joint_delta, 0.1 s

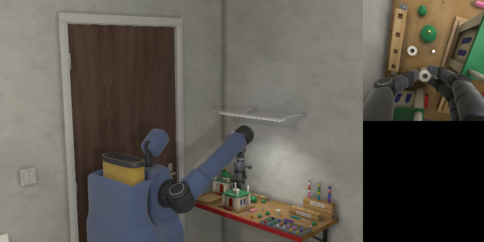R joints 122 7 -126 75 -68 38 -32, 904 -5 97, 0 0 -100, -99 -12 0, 16, tips 0 -20 176, 15 19 178, -15 20 178. Torso joints 462. Base. Camera -1581 -1869 1049, 71 69 -16, 70 -72 -1

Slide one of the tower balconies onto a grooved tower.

R535520512537480516504485t500512495i500491497m500489496 B500500500
